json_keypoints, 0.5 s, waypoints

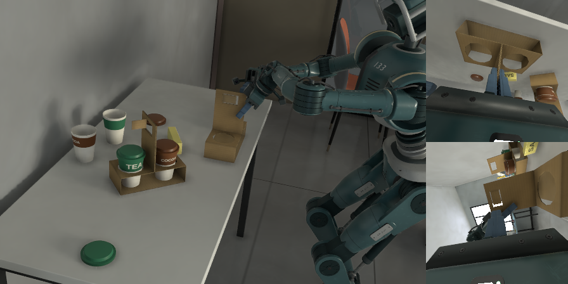R 531 -148 183, 34 94 4, -1 4 -100, 0. L 534 -30 139, 50 -9 -86, 16 99 -1, 3. Base. Camera 579 1605 900, 2 -88 -48, -99 -7 9
{"right": {"points": [490.0, -260.2, 178.7, 531.0, -147.9, 193.0, 530.8, -147.1, 173.0]}, "left": {"points": [473.8, -19.9, 242.3, 536.1, -18.7, 139.1, 532.4, -41.8, 139.2]}, "base": [0.0, 0.0, 0.000]}

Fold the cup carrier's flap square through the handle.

{"right": {"points": [495.9, -242.1, 180.9, 536.9, -129.8, 195.3, 536.7, -128.9, 175.3]}, "left": {"points": [474.2, -19.9, 241.8, 536.0, -20.1, 138.4, 532.8, -40.5, 138.6]}, "base": [0.2, -0.3, 0.000]}
